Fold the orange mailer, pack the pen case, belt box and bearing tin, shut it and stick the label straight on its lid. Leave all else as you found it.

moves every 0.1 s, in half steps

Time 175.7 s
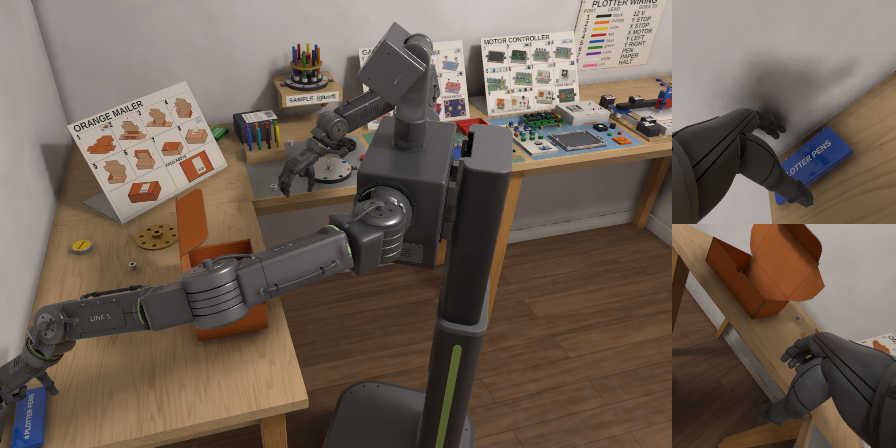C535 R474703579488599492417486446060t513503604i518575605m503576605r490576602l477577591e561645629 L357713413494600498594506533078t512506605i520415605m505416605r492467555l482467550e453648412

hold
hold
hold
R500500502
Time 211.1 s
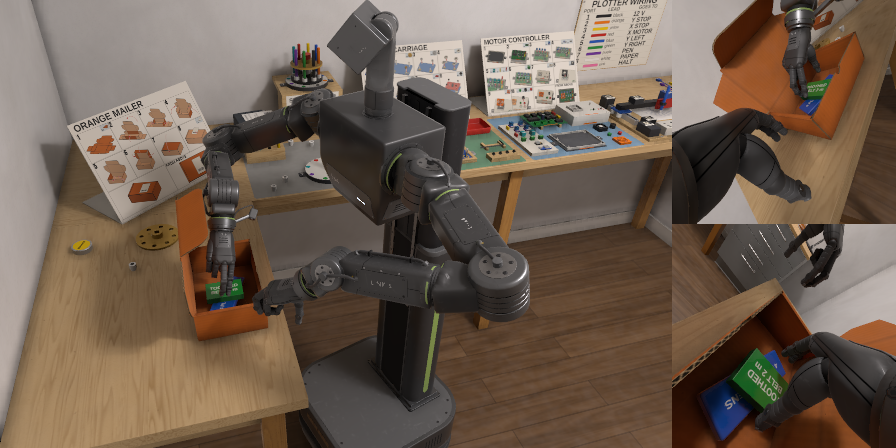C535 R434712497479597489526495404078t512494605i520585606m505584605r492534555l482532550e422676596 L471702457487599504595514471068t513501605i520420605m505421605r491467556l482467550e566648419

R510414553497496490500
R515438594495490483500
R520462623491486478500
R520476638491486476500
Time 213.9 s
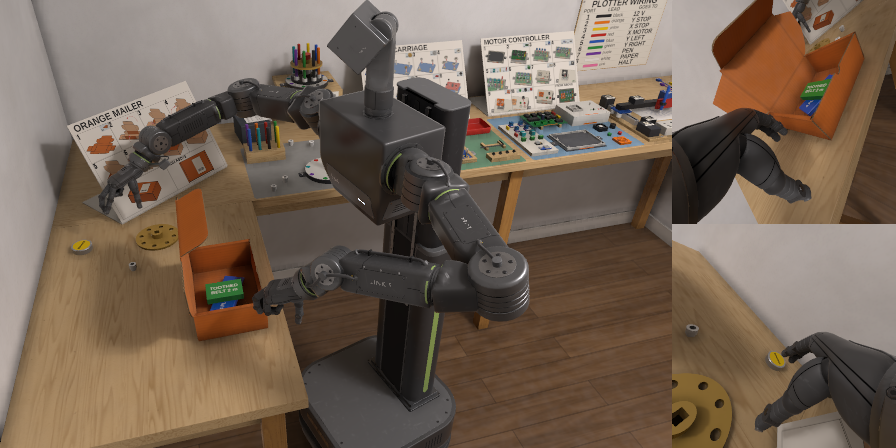C535 R354708561490597477422478442078t512494605i520585606m505585605r492534555l482532550e433659632 L471702457487599504595514471068t513501605i520420605m505421605r491467556l482467550e566648419

R406516430519546492500
R409516425521544492500
R410516422521544492500
R416516427521542492500
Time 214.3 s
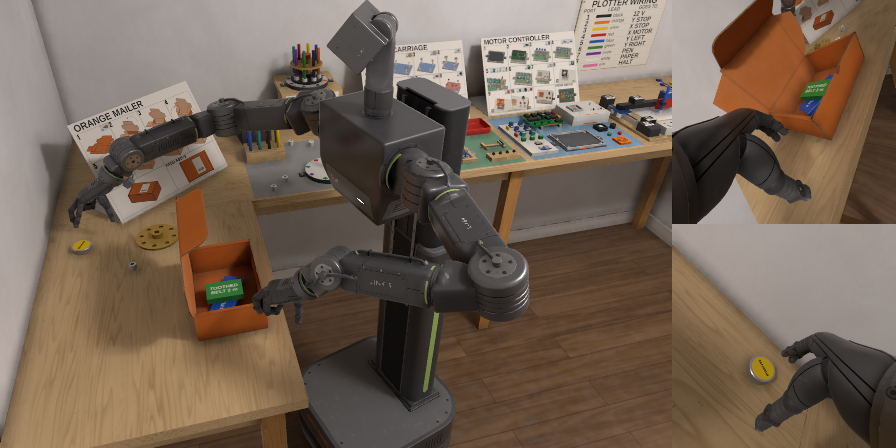C535 R338711550492599491408489462078t512494605i520585606m505585605r492534555l482532550e422664610 L471702457487599504595514471068t513501605i520420605m505421605r491467556l482467550e566648419

R443508448515530495500
R472502471
hold
hold
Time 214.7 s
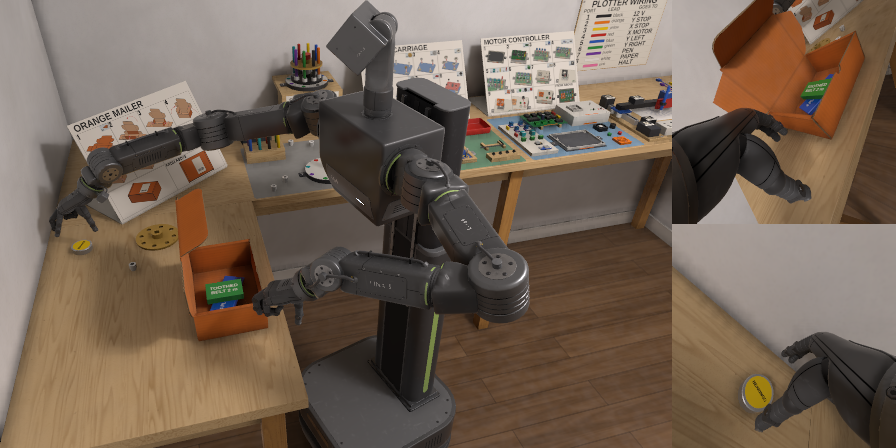C535 R330713544494600498404494473078t512494605i520585606m505585605r492534555l482532550e418664594 L471702457487599504595514471068t513501605i520420605m505421605r491467556l482467550e566648419

hold
hold
hold
R503498497
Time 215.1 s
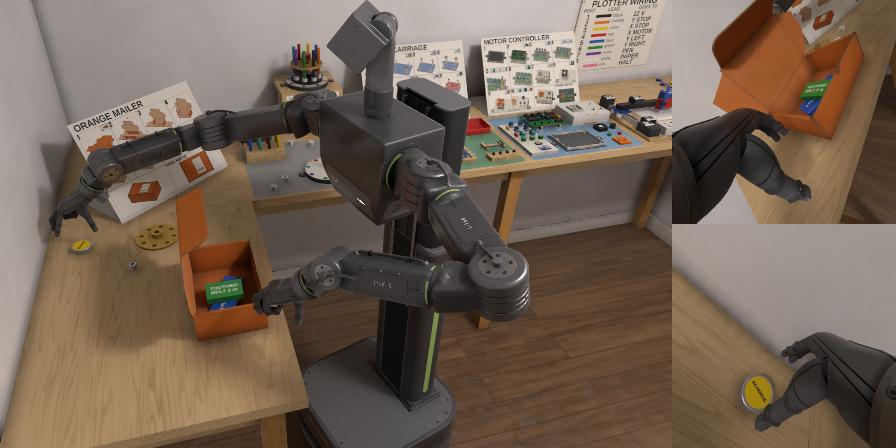C535 R330713544493600498404493473078t512494605i520585606m505585605r492534555l482532550e418665593 L471702457487599504595514471068t513501605i520420605m505421605r491467556l482467550e566648419

hold
hold
hold
R502520499
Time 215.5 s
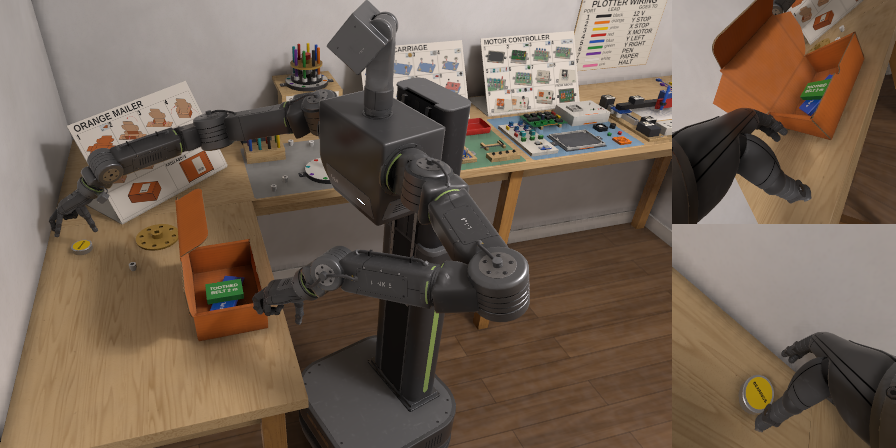C535 R330713543493600498404493473078t512494605i520585606m505585605r492534555l482532550e418665593 L471702457487599504595514471068t513501605i520420605m505421605r491467556l482467550e566648419

R502542501
R503558503
R501556504
R501544504
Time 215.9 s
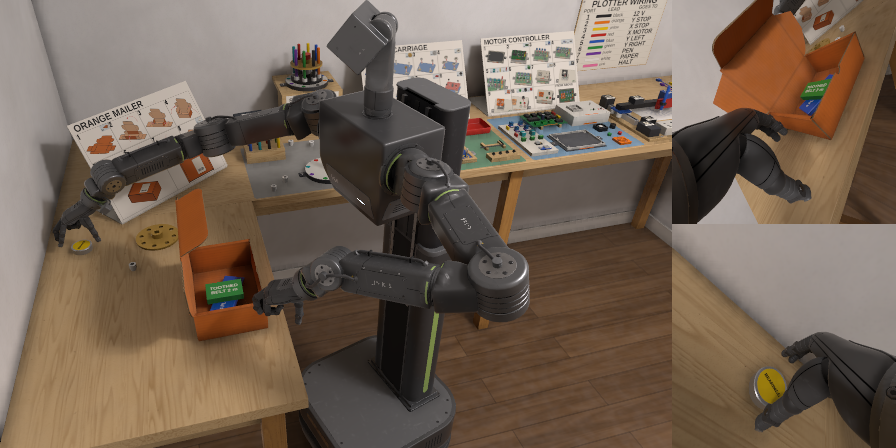C535 R330722544493600498404493473078t512494605i520585606m505585605r492534555l482532550e418668591 L471702457487599504595514471068t513501605i520420605m505421605r491467556l482467550e566648419

R502530501
R502516501
hold
hold
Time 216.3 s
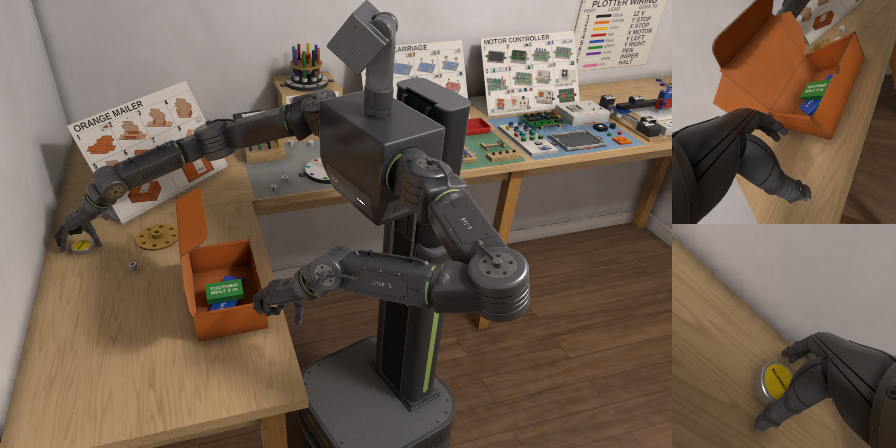C535 R330725544493600498404493473078t512494605i520585606m505585605r492534555l482532550e419670590 L471702457487599504595514471068t513501605i520420605m505421605r491467556l482467550e566648419

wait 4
R503496503
hold
hold
hold
Rt500502500m500498500
Rt500504500i500498500m500495500
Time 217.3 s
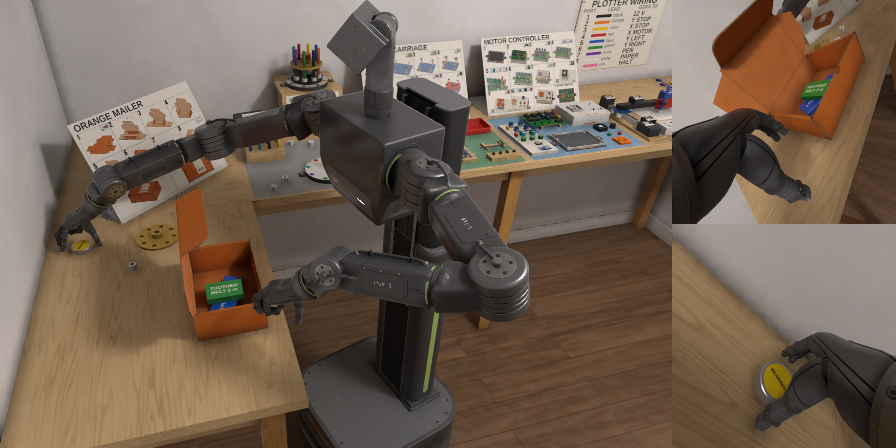C535 R330725544493600498404493473078t512494605i520585606m505584605r492534555l482532550e419670590 L471702457487599504595514471068t513501605i520420605m505421605r491467556l482467550e566648419

Rt500504500
Rt500504500i500498500m500495500
Rt500504500i500497499m500495500
Rt500504500m500495500
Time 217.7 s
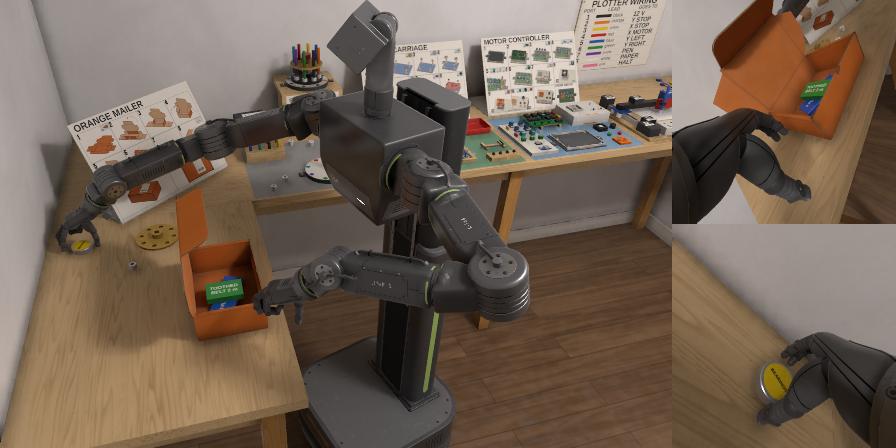C535 R330725544493600498404493473067t512500605i520581606m505578605r492534555l482532550e419670590 L471702457487599504595514471068t513501605i520420605m505421605r491467556l482467550e566648419

Rt500504500i500497500m500495500
Rt500504500i500495500m500495500
Ri500495500m500495500
Rt500503500m500495500
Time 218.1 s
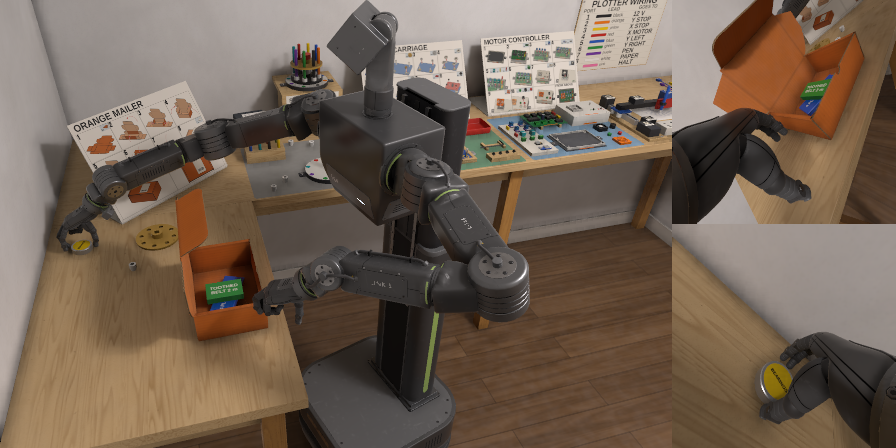C535 R330725544493600498404493473057t512504605i520576605m505572605r492534555l482532550e419670590 L471702457487599504595514471068t513501605i520420605m505421605r491467556l482467550e566648419

Rt500503500i500496500m500495500
Rt500503500i500495500m500495500
Rt500503500i500495500m500495500
Rt500503500i500495500m500498500
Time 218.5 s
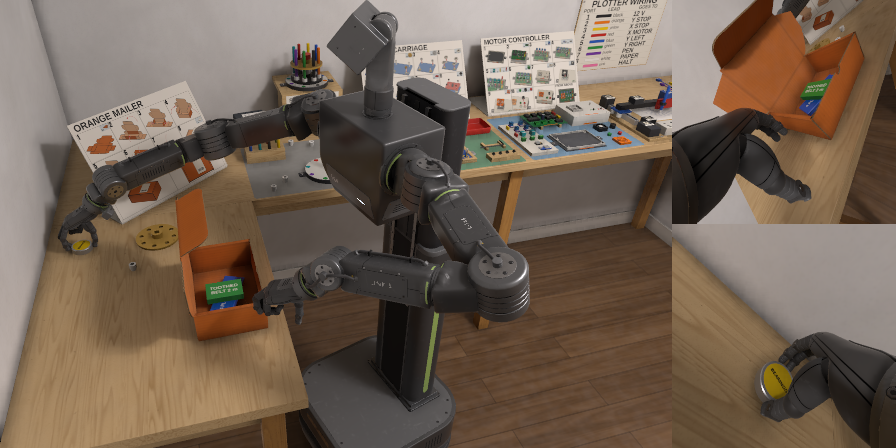C535 R330725544493600498404493473050t513507605i520571605m505567606r492534555l482532550e419670590 L471702457487599504595514471068t513501605i520420605m505421605r491467556l482467550e566648419

Rt500499500i500495500m501500500
Ri500495500
Rt500501500i500499500m500499500
Rt500507500i500499500m500496499r500500499
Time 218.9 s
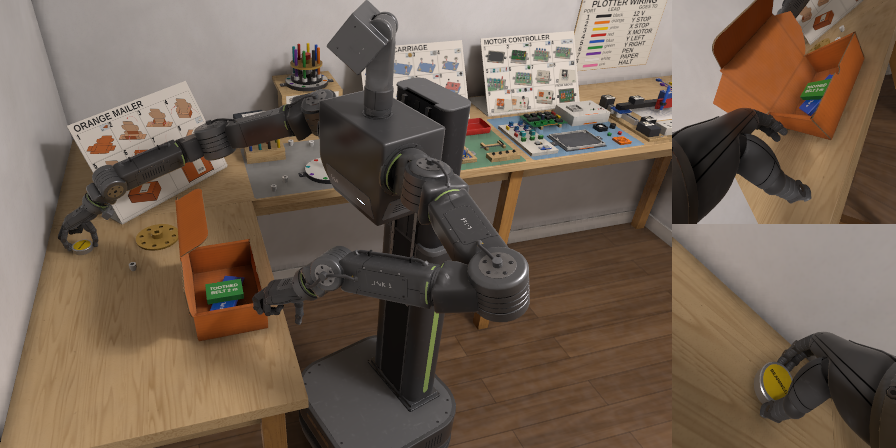C535 R330725544493600498404493473049t512505605i520567605m506567606r492534555l482532550e419670590 L471702457487599504595514471068t513501605i520420605m505421605r491467556l482467550e566648419

Rt501513499i499497499m499494498r500500497l501501498
Rt501515499i499495499m500493498
R504496501i499494500
R504480501t501514499i500493500m500492499r500500498l501500498
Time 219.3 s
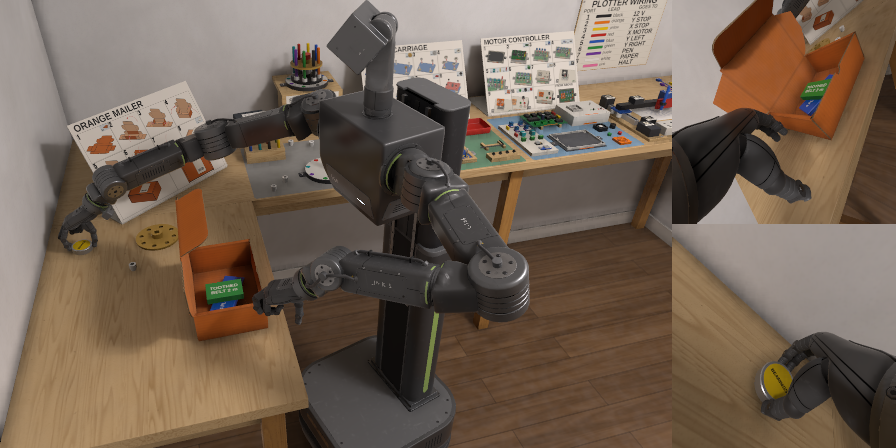C535 R330725544493600498404493473046t513508605i520567605m505566605r492534553l482533548e419670590 L471702457487599504595514471068t513501605i520420605m505421605r491467556l482467550e566648419

R505462503r500500498
R513440509498498499500r500500498l500500498e498472534
R524430518493492498500r500500498l500500498e500470556
R544440535484484496500e512476590
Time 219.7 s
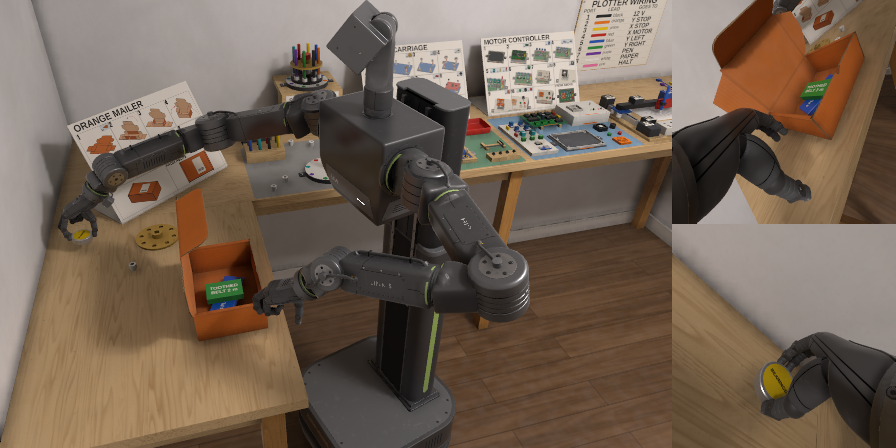C535 R332716545494600496405493471046t513508605i520566606m505565606r492534550l482533545e418666596 L471702457487599504595514471068t513501605i520420605m505421605r491467556l482467550e566648419

R559456551477474492500t500515498r500500498l500500498
R573472562472468490500
R578476565470466490500
R581478563469464488500m500492498r500501499l500501499
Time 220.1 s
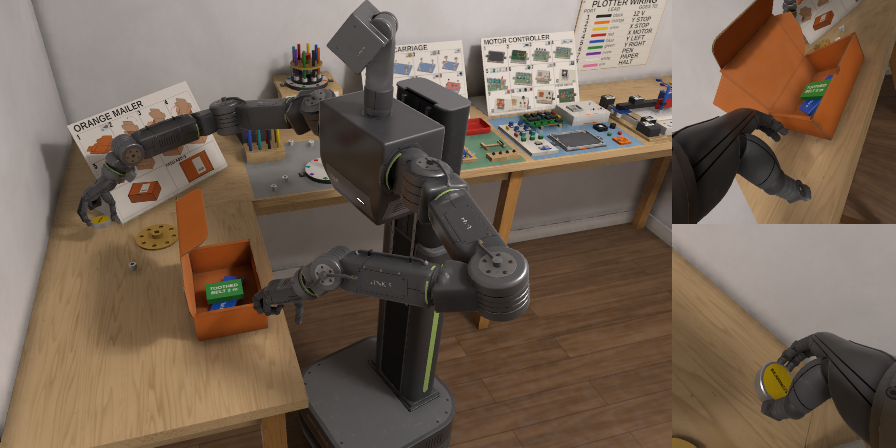C535 R344711555501598480411492456046t513508604i520566606m505566606r492534549l482533544e424664615 L471702457487599504595514471068t513501605i520420605m505421605r491467556l482467550e566648419

R583478561469464488500
R586478558469464488500
R589478553472464490500
R594480541474462489500r499501499l500501499
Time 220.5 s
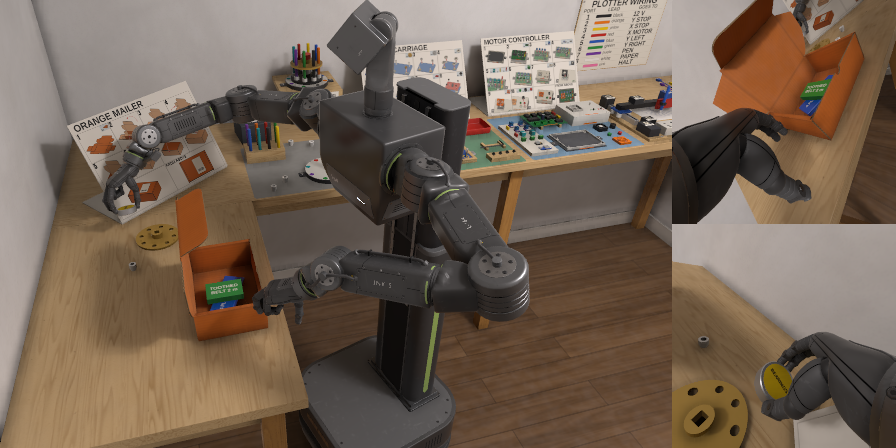C535 R359707564512593466421488440046t513508604i520566606m505566606r492535548l482534543e433661631 L471702457487599504595514471068t513501605i520420605m505421605r491467556l482467550e566648419

R598480527476460488500
R603480515478458488500
R606480506478456490500
R611480496482456489500
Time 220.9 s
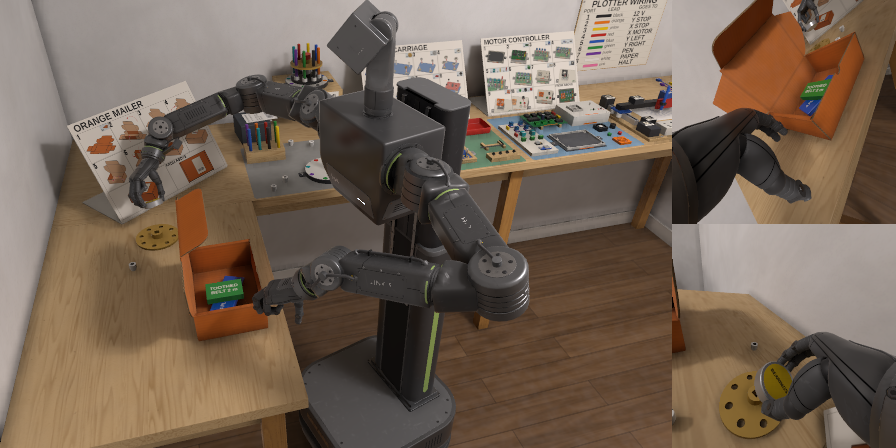C535 R377704566527587459437484424046t512508604i520566606m505566606r491536547l482535542e440657639 L471702457487599504595514471068t513501605i520420605m505421605r491467556l482467550e566648419

R617482486485456490500
R618482475487458491500
R619484465491460492500
R617484457494462495500
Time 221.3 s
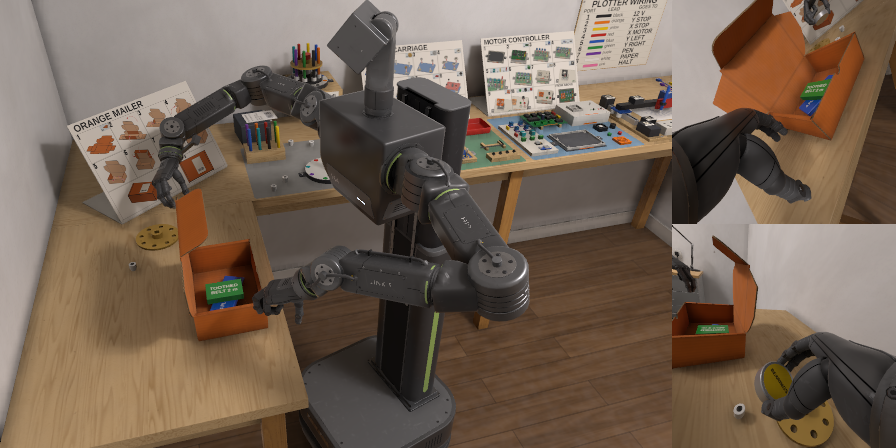C535 R397701562540583462456481412046t512508604i520566606m505566606r491536547l482535542e444652643 L471702457487599504595514471068t513501605i520420605m505421605r491467556l482467550e566648419

R615486451499464496500
R614486447500468500500
R612486442503472503500
R610488434507476508500
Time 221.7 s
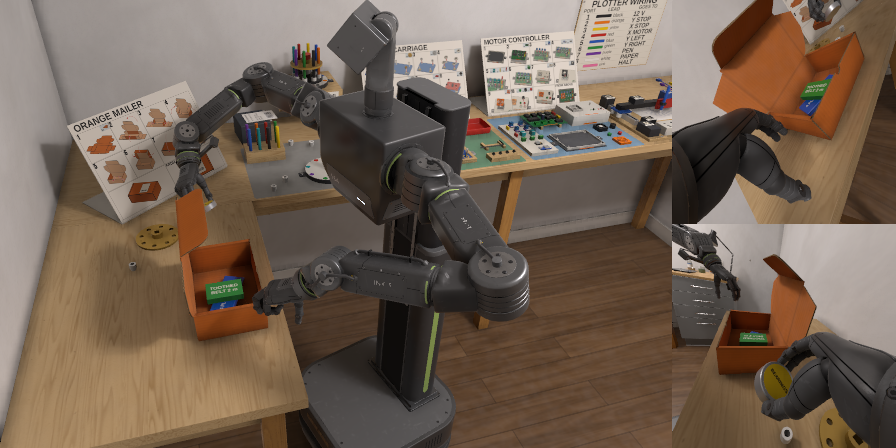C535 R416699553546584471473482406046t512508604i520566606m505566606r491536547l482535542e445650644 L471702457487599504595514471068t513501605i520420605m505421605r491467556l482467550e566648419

R605488427508478512500
R599490418509482516500
R591490412510486518500e464542465
R577494402511490522500
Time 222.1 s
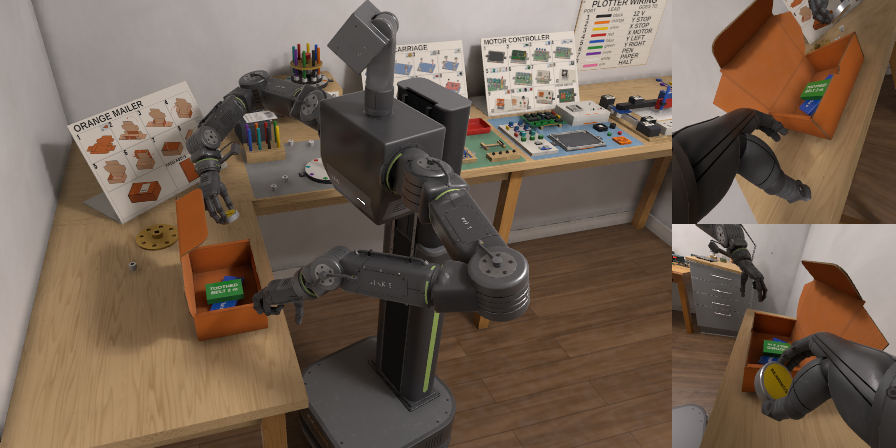C535 R432698539541589481484486402046t512508604i520566606m505566606r491536547l482535542e442655641 L471702457487599504595514471068t513501605i520420605m505421605r491467556l482467550e566648419

R562498394512494526500
R541504386513500530500
R518506380512508532500
R501508377510514534500
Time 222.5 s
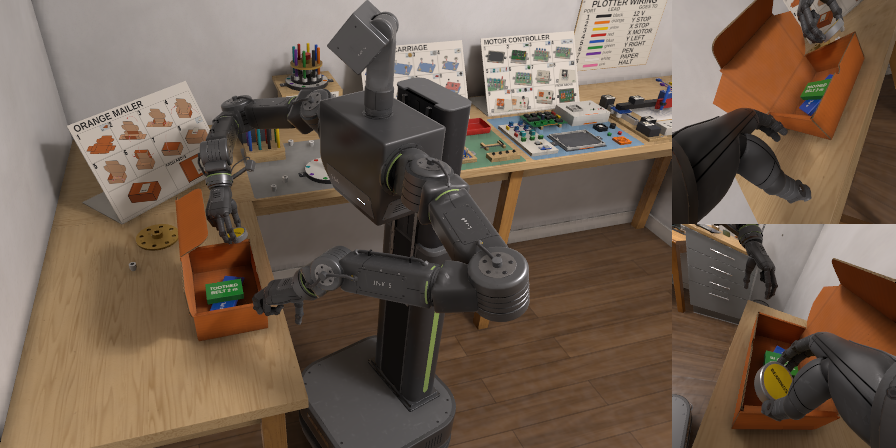C535 R438699520525596488486491401046t512508604i520566606m505566606r491536547l482535542e431667625 L471702457487599504595514471068t513501605i520420605m505421605r491467556l482467550e566648419

R488510376509518537500
R484512377510522539500
R483514386510522539500
R489510420506516527500
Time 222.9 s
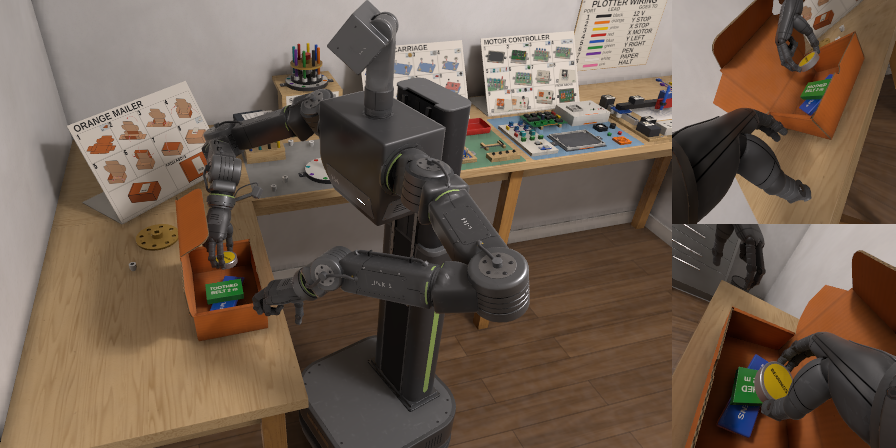C535 R435702499502600493477493403046t512508604i520566606m505566606r491536547l482535542e422676600 L471702457487599504595514471068t513501605i520420605m505421605r491467556l482467550e566648419

R494504460
Rt502515499i499493499
hold
hold
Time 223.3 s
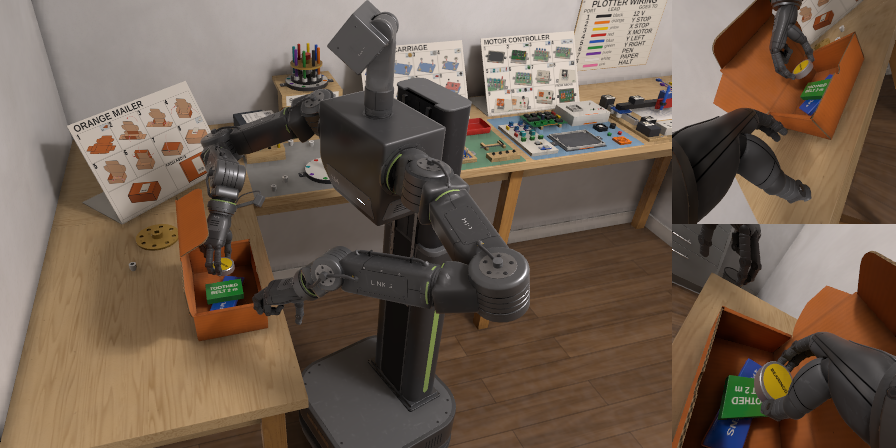C535 R434702496499600493475493403046t513508604i520566605m505565605r491536547l482535542e422677593 L471702457487599504595514471068t513501605i520420605m505421605r491467556l482467550e566648419

hold
hold
R499502502
hold
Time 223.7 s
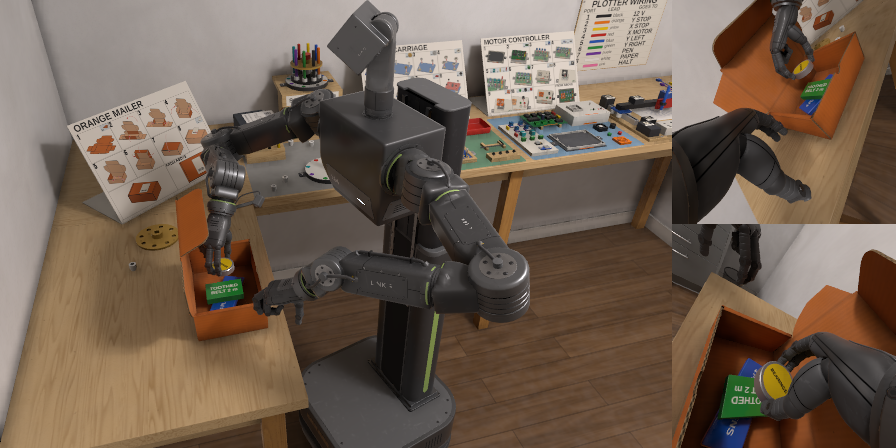C535 R434702496499600493475493403046t514508605i520566605m505565605r491536547l482535542e422677593 L471702457487599504595514471068t513501605i520420605m505421605r491467556l482467550e566648419

R499502504
Rt500515499
hold
hold
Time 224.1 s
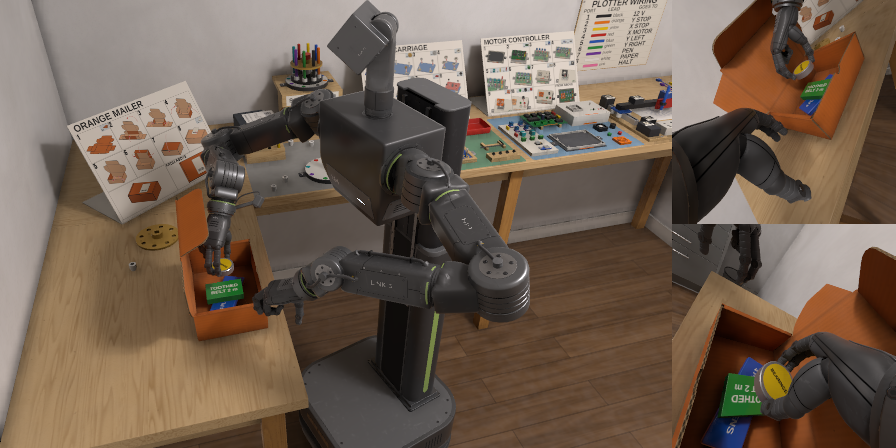C535 R434703496499600493475493403046t513508605i520566605m505565605r491536547l482535542e422677593 L471702457487599504595514471068t513501605i520420605m505421605r491467556l482467550e566648419

R502528501
R502554501
R502572501
R501566502
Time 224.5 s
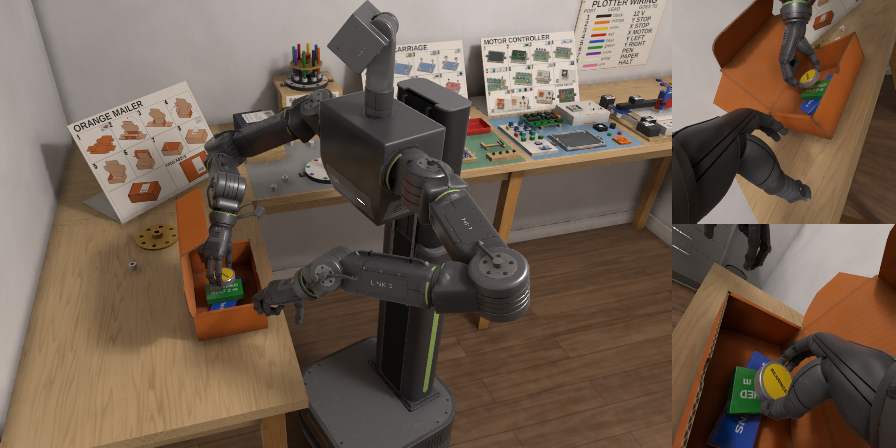C535 R434711496499600493475493403046t513508605i520566605m505565605r491536547l482535542e424681594 L471702457487599504595514471068t513501605i520420605m505421605r491467556l482467550e566648419

R502550501
R502530501
R502516501
hold
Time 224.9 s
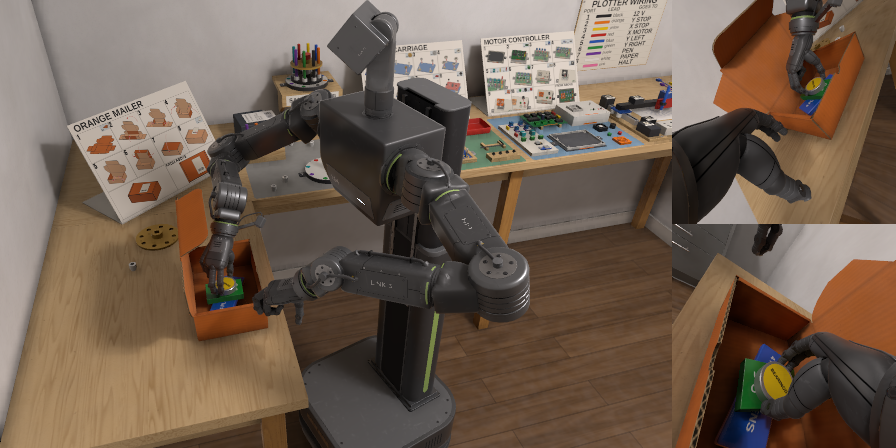C535 R434717496499600493475493403046t513508605i520566605m505565605r491536547l482535542e425684595 L471702457487599504595514471068t513501605i520420605m505421605r491467556l482467550e566648419

hold
R501500502
hold
Rt499511499i499495499m500495499
Rt500504500i500498500m500498500
Rt500499500i500501500m500501500
Rt500499500i500501500m500501500
Rt500498500i500502500m500502500
Rt500498500i500503500m500503500
Rt500495500i500507500m500507500r500499501l500500501
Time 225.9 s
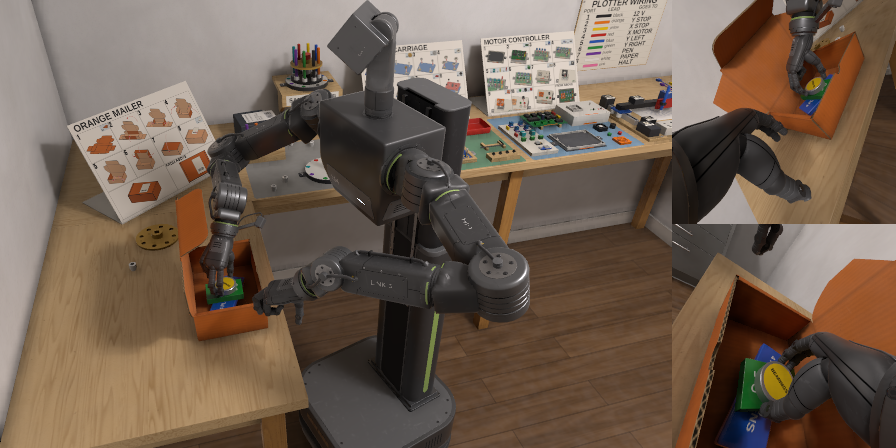C535 R434717496499600493475493403051t513505605i520569605m505568606r491536547l482535542e425684595 L471702457487599504595514471068t513501605i520420605m505421605r491467556l482467550e566648419

Rt500492500i500511500m500512500r500499504l501498502
Rt500494500r500499503l500499503
Rt500498500r500499506l501498505
hold
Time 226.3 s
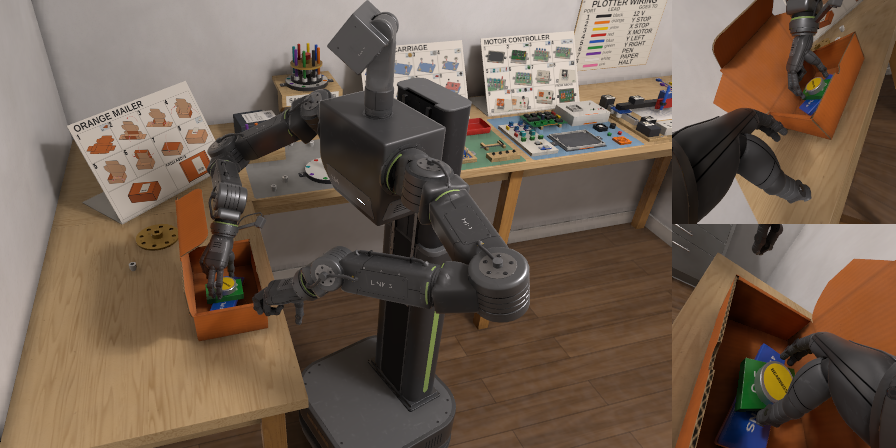C535 R434717496499600493475493403069t513498605i520579605m506579606r491534551l482534546e425684595 L471702457487599504595514471068t513501605i520420605m505421605r491467556l482467550e566648419

Rl500500503
Rr500500502l500500501
Rl500500501
hold
Rl501500501
hold
hold
Rl500500501
R502498501
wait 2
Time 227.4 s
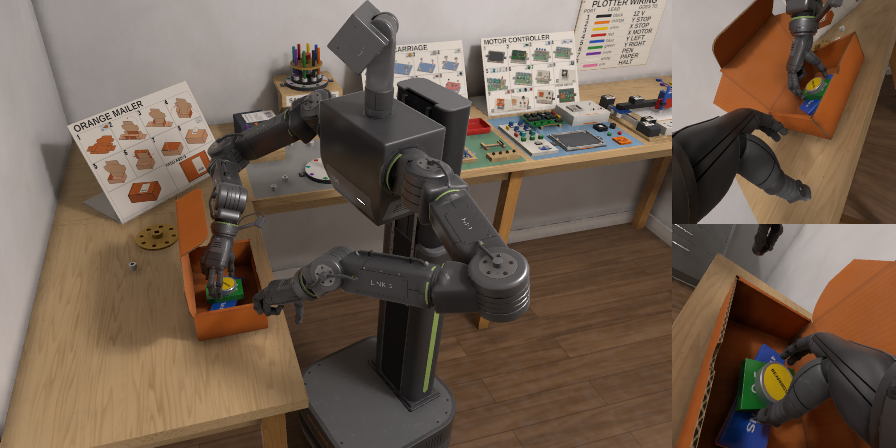C535 R434717496499600493475493403068t513499605i520580605m506580606r491534555l482533550e425684595 L471702457487599504595514471068t513501605i520420605m505421605r491467556l482467550e566648419

R501460502
R500424506
R497406526504500501500e472440504
R493418552510498499500e473424529
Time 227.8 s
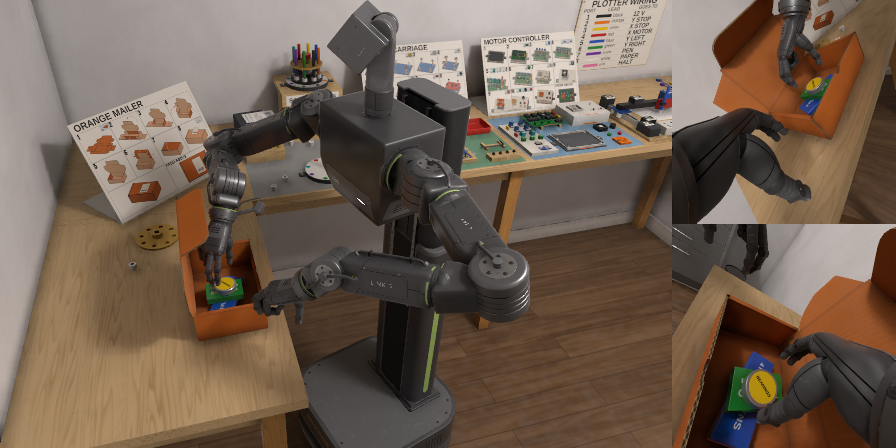C535 R434706498498600494475494403068t513499605i520580605m506580606r491534555l482533550e423679595 L471702457487599504595514471068t513501605i520420605m505421605r491467556l482467550e566648419

R486448586518498497500e483422561
R480476615521496494500
R477494632517496495500
R477500638510494497500
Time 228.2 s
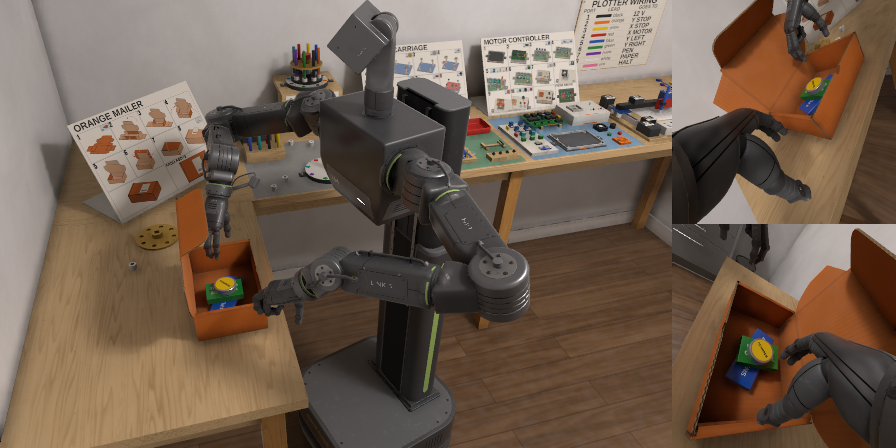C535 R430701517501600504477504403068t513499605i520580605m506580606r491534555l482533550e422668609 L471702457487599504595514471068t513501605i520420605m505421605r491467556l482467550e566648419

R477504640498494499500
R480506642486494502500
R480506644474494504500
R482504637469496507500
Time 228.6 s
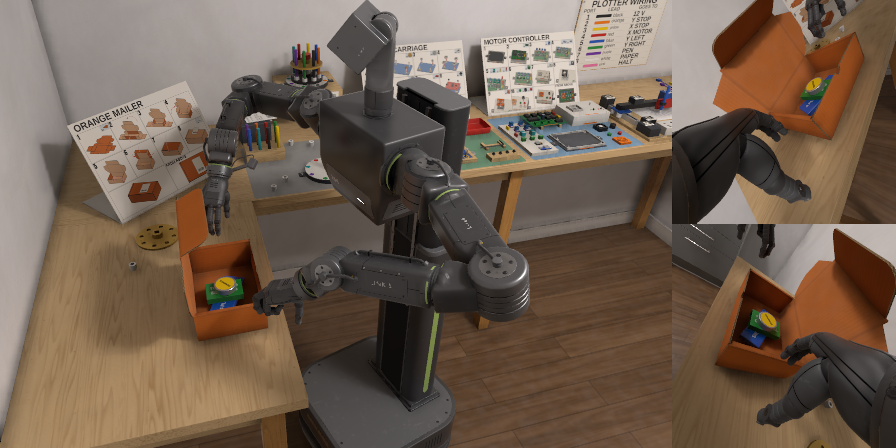C535 R427702541499600495481495402068t513499605i520580605m506580606r491534555l482533550e437656636 L471702457487599504595514471068t513501605i520420605m505421605r491467556l482467550e566648419

R485500598475498506500
hold
hold
hold
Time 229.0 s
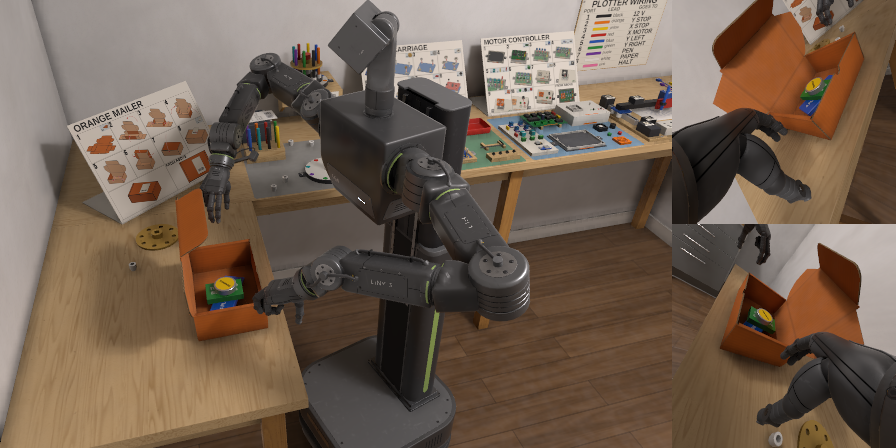C535 R425702549497599486481486403068t513499605i520580605m506580606r491534555l482533550e450645647 L471702457487599504595514471068t513501605i520420605m505421605r491467556l482467550e566648419

hold
hold
hold
hold
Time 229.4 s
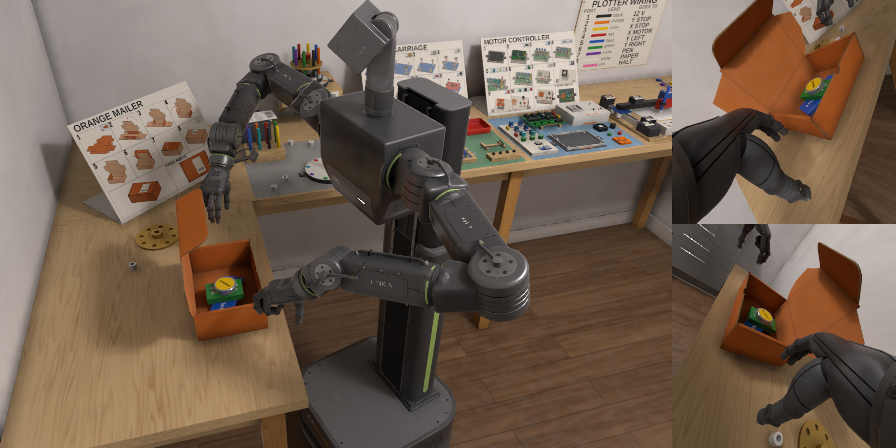C535 R425702550498599486481486403068t513499605i520580605m506580606r491534555l482533550e450645648 L471702457487599504595514471068t513501605i520420605m505421605r491467556l482467550e566648419

R504500501
hold
hold
R502498501
hold
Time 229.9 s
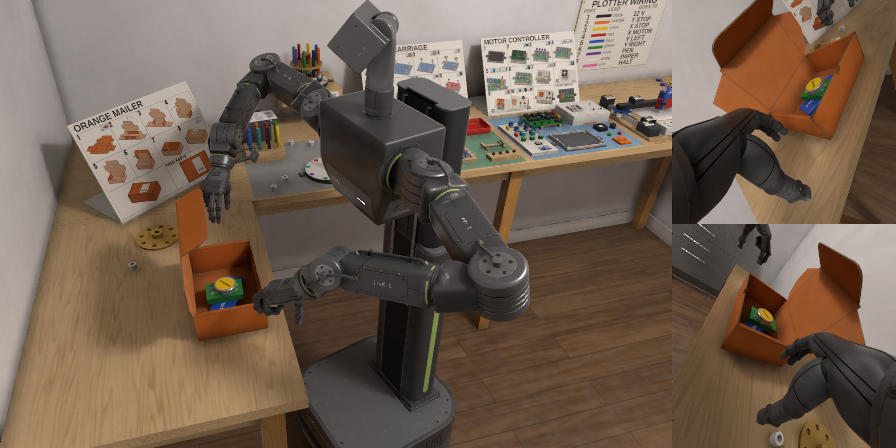C535 R425702550498599486481486403068t513499605i520580605m506580606r491534555l482533550e450644648 L471702457487599504595514471068t513501605i520420605m505421605r491467556l482467550e566648419

hold
B497503496
B490512483
B481525465
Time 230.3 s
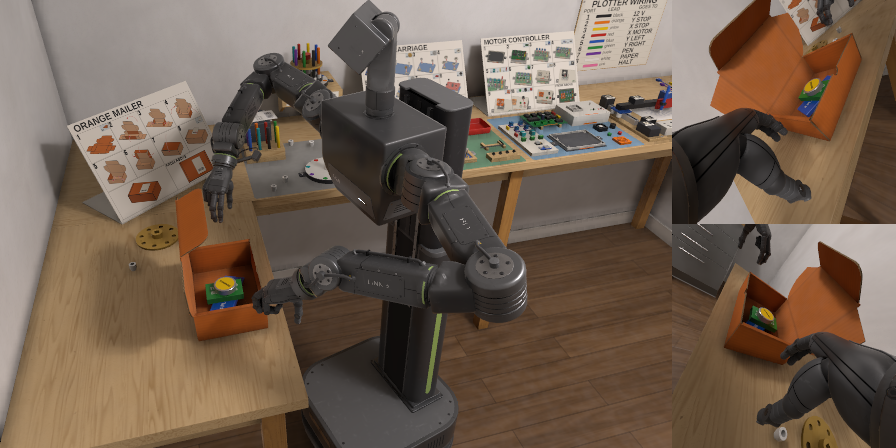C535 R428703552498599486478486403068t513499605i520580605m506580606r491534555l482533550e454644648 L470703458487599504594513468068t513501605i520420605m505421605r491467556l482467550e566648417

B473536449
B468543440
B466545438
B468542442
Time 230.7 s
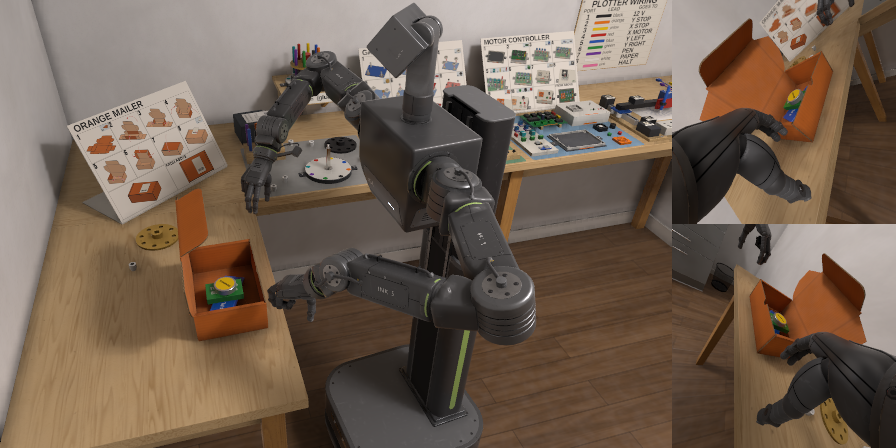C535 R452702561495599487462486408068t513499605i520580605m506580606r491534555l482533550e490644652 L478702461487599507587514453068t513501605i520420605m505421605r491467556l482467550e564648406

B474534453
B483522469
B493509487
hold
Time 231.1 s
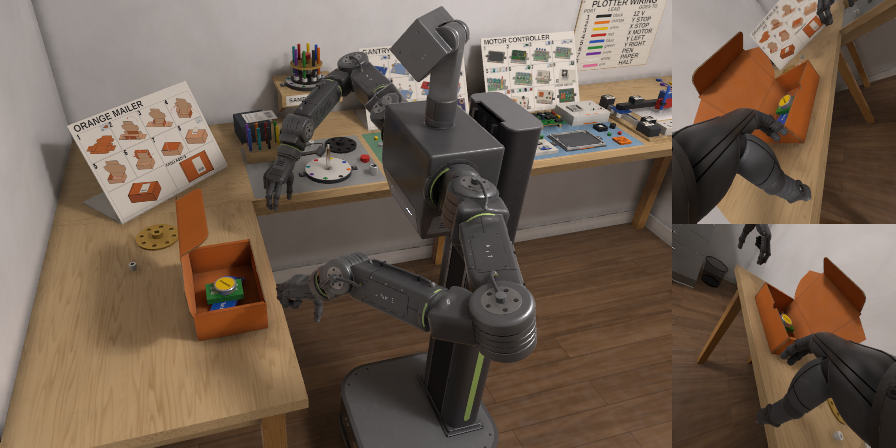C535 R463702563493599488456486412068t513499605i520580605m506580606r491534555l482533550e513644651 L481702461488599508583514447068t513501605i520420605m505421605r491467556l482467550e561648399

hold
hold
hold
hold
